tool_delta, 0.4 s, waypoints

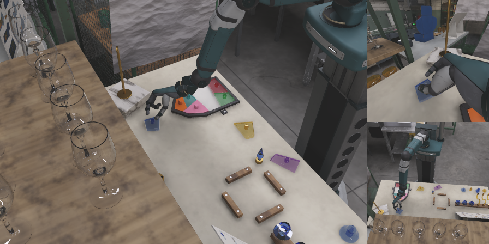R -133 1093 1074, -44 69 -58, -80 0 60, 16, tips 15 25 124, 15 69 125, 6 43 74. Camera 1151, -1 73 69, 100 1 0

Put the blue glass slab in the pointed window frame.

R481500519500500500500t500500500i500500500m500501499
